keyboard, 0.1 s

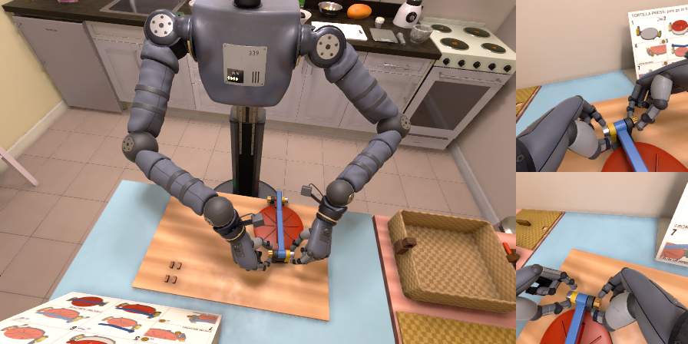R 67 699 269, 64 70 32, -2 43 -90, 12, tips 17 27 124, 15 65 125, 7 44 66, -10 40 59, -22 40 54. L 141 698 270, -50 86 -5, 0 6 100, 11, tips 15 -28 124, 16 -64 125, 6 -44 67, -10 -41 59, -22 -40 54. Camera 770, 4 77 63, 100 -5 0

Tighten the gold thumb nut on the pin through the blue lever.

R> w1 k8 thumb 0 2 0 middle 0 0 3 ring 0 0 2 little 0 -1 3 L> f1 s1 i8 x1 middle 0 0 4 ring 0 1 2 little 0 0 3
